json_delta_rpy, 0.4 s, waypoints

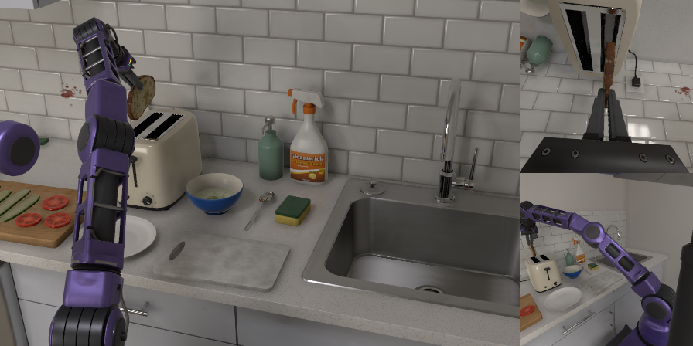R 727 262 1216, 70 0 -72, 1 100 0, 5. Camera -737 -588 1792, 84 30 -45, 32 -95 -3

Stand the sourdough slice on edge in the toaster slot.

{"arm": {"position": {"x": 0.4, "y": -2.8, "z": -37.6}, "rotation": {"roll": 0.0, "pitch": 2.5, "yaw": -0.1}, "grip": 0.09}}
